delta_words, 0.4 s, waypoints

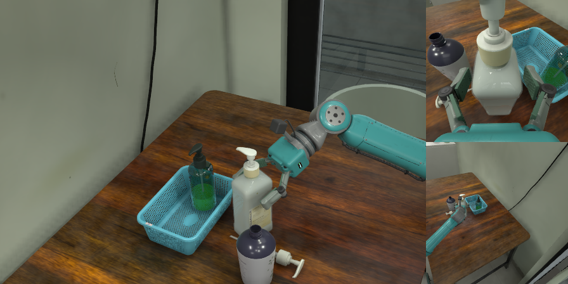R 27 710 777, -77 38 -52, -56 -1 83, 82. Camera 1576, -4 60 80, 100 7 0

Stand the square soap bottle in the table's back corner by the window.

R right 0 close 33
